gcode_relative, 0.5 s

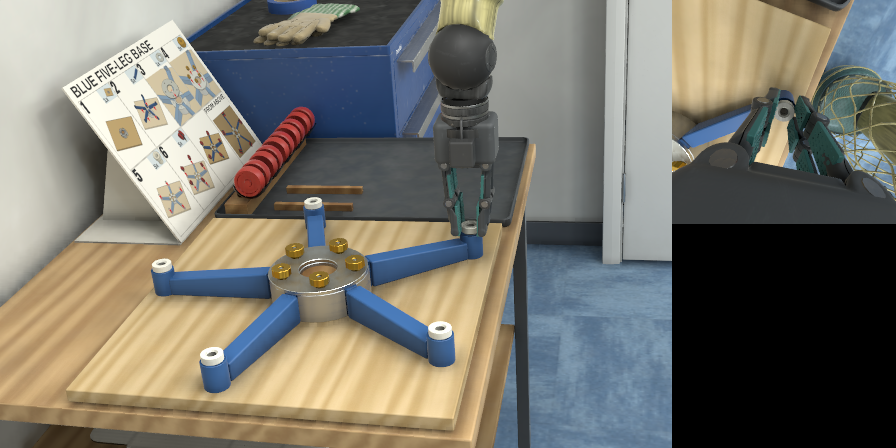R 543 -188 79, 0 0 -100, -99 11 0, 23. Base. Camera 481 1058 657, 18 -89 -42, -98 -15 -10

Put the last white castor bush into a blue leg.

G91 G1 X-0.5 Y-0.1 Z-1.6 A0.0 B0.0 C0.0 S53.7
